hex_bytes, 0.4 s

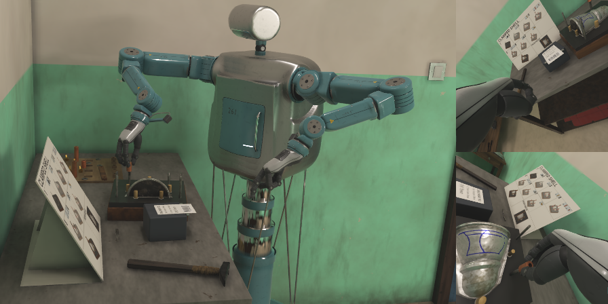R -295 552 1861, 0 100 0, -58 0 -81, 10, tips 16 34 124, 21 59 125, 4 58 125. L 164 547 1600, 0 100 0, 87 0 49, 0, tips 33 -78 95, 29 -110 121, 5 -40 64. Base. Camera 1535, 2 26 97, 100 -6 0

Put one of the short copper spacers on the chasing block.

7FE80882E800800800FFF800800800800800800800800800800800800800800800FFF800800800800800800800800800800800800
